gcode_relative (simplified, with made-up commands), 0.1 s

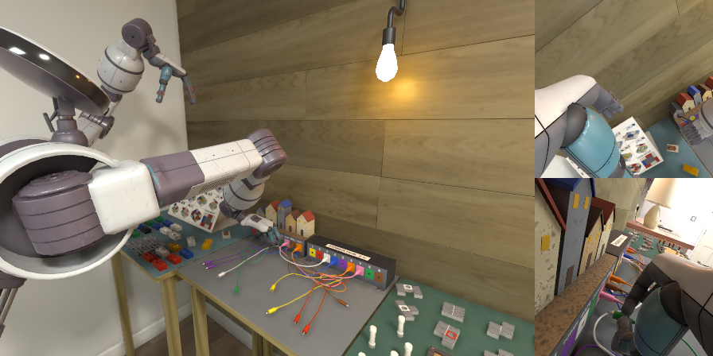R 763 -59 34, 28 -27 -92, 1 -96 28, 0, tips 27 44 133, 27 69 136, 9 56 78. L 543 251 647, 0 0 -100, -100 0 0, 119, tips 21 14 152, 30 -130 154, 6 -130 154. Base. Camera -18 -770 570, 71 67 -22, 69 -73 -2

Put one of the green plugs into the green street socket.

T1 G91 G1 X5.2 Y-0.3 Z-0.2 A0.0 B0.0 C0.0 S0.4
